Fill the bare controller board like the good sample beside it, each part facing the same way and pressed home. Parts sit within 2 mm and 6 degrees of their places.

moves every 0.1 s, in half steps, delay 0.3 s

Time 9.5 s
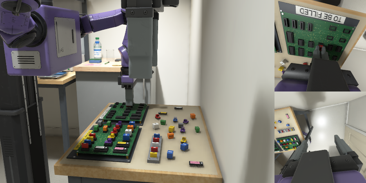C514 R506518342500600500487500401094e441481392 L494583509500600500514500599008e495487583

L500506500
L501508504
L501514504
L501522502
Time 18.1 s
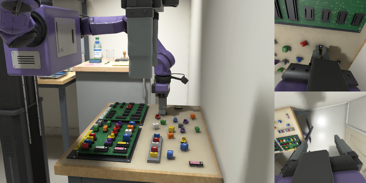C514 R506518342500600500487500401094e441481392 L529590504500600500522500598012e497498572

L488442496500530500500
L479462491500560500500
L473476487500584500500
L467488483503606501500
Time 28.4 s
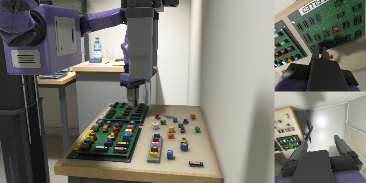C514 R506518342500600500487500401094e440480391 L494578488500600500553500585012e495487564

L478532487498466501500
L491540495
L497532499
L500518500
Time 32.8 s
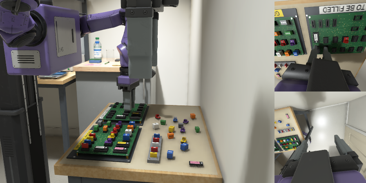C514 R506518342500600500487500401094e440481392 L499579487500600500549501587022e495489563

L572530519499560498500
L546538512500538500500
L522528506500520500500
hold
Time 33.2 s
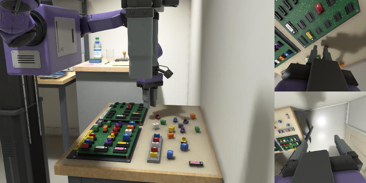C514 R506518342500600500487500401094e440481392 L518580491500600500586500551022e496491565

hold
hold
L500500500
L500502500
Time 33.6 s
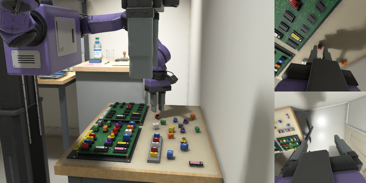C514 R506518342500600500487500401094e440481392 L522584492500600500591500540022e496494564

L500512500500502500500
L499524498
L499528498
L499526498
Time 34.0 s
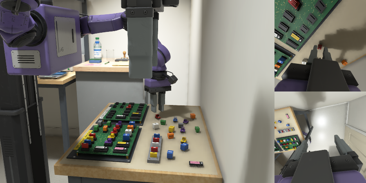C514 R506518342500600500487500401094e440481392 L522584492500600500592500540022e496494564

L500516500
L501510502500500500477
hold
hold
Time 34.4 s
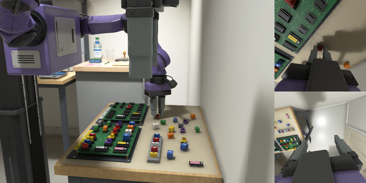C514 R506518342500600500487500401094e440481392 L522589492500600500592500539022e496497563

hold
L500496500
L500470500
L498440501500502500500
L492426507500516500500
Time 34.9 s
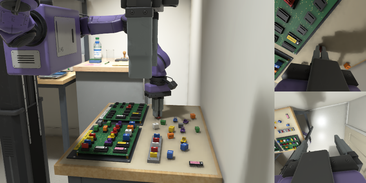C514 R506518342500600500487500401094e440481392 L522589492500600500592500539008e496497563

L483432516500534500500
L471456529500564500500
L460478540500592500500
L449494550502616499500
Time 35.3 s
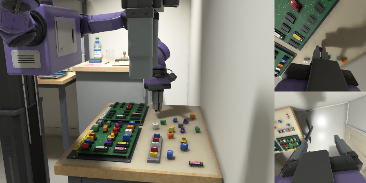C514 R506518342500600500487500401094e440481392 L522580493500600500594500535008e496492565

L443500557502628499500
L439500559503634501500
L440500560501636502500
L440500560501638502500e488470552
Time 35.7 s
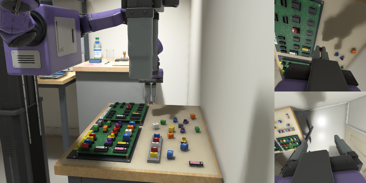C514 R506518342500600500487500401094e441481392 L513576500501600500596499473008e495485575

L439500559501636502500
L442500555503626501500
L448502549503612501500
L461508537502588499500
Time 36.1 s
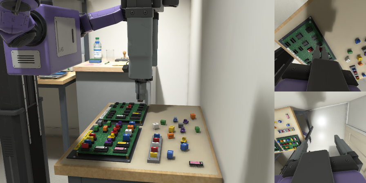C514 R506518342500600500487500401094e441481392 L503576510501600499548499412008e494480584

L474516527500562500500
L484530515500536500500
L494538507
L498530501
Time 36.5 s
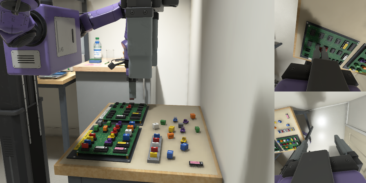C514 R506518342500600500487500401094e440481392 L496577517501600500497500400008e492478588

L500516500
hold
hold
hold
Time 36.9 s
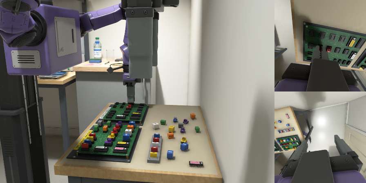C514 R506518342500600500487500401094e440481392 L495582518500600500486500401008e493480588

hold
L500506500
L500510500
L500512500
L499508498
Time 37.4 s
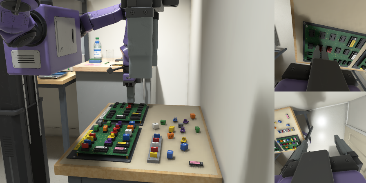C514 R506518342500600500487500401094e440481392 L495582518500600500486500401008e493480588

L501506502
L501508504
L501514502
L500518500
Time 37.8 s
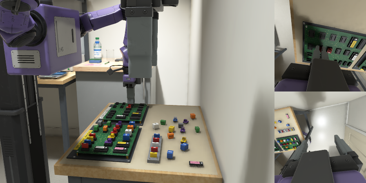C514 R506518343500600500487500401094e440481392 L495583518501600500486500401008e493481587

L500524500
L500532500
L500532500501500502500
L500528500
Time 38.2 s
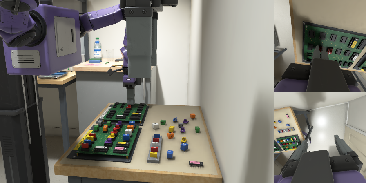C514 R506517343500600500487500401094e440480391 L495584518501600500486500401008e493481587

L500512500
L500498500
L500494500
hold
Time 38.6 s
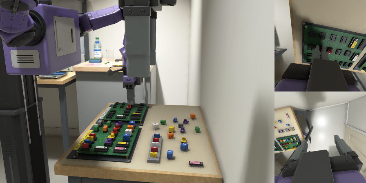C514 R506517343501600500487500401094e440480391 L495584518501600500486500401008e493481587

hold
hold
L500494500
hold
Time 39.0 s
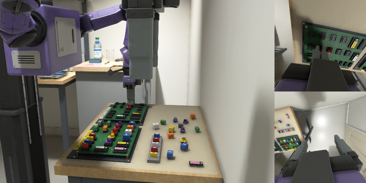C514 R506518342500600500487500401094e440481392 L495584518501600500486500401008e493481587

L500494500500500500510
hold
hold
hold
R505508507500500500460 L500494500
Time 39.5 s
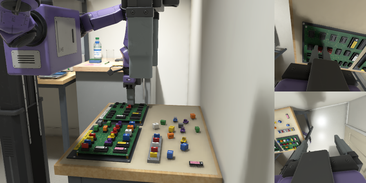C514 R506518342500600500487500401094e440480392 L495583518501600500486500401018e493481587

R511520517500500500460 L500480500
R520538535500500500460 L502472510
R533560556500500500474 L504474526
R543582575 L511484554
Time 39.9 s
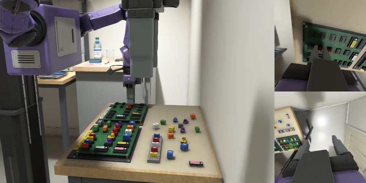C514 R507519343500600500487500401054e440481391 L495582518501600500486500401018e493480588

R553596591 L518492583
R556604596 L527492610
R559606599e520524503 L530484628
R559606599e529526508 L531472638
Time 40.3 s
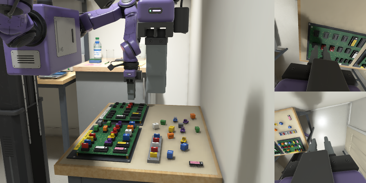C514 R513531354500600500487500401028e437483389 L497579525501600500486500401018e490477595

R559606599e540526514 L530464641
R559606599e547526520 L531462643
R559608599e556528527 L529462643
R558608597e563532533 L531462643
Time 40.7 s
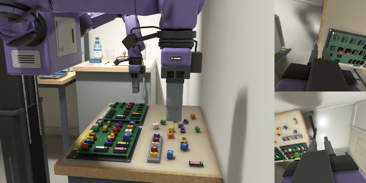C514 R523549371500600500487500401028e442487390 L502575547501600499486500401018e479475615

R558608597e566534541 L531462643
R557602594499502498500e565538545 L531464636
R554596586 L527468627
R544578573 L523474605
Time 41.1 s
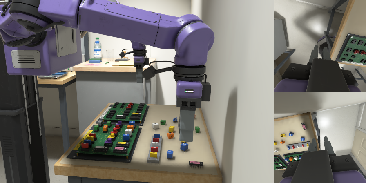C514 R532565385499600500487500401028e449491394 L506569568501600499486499401018e466476629

R534558553 L517480580
R521536532 L512486551
R512518515
R504508505
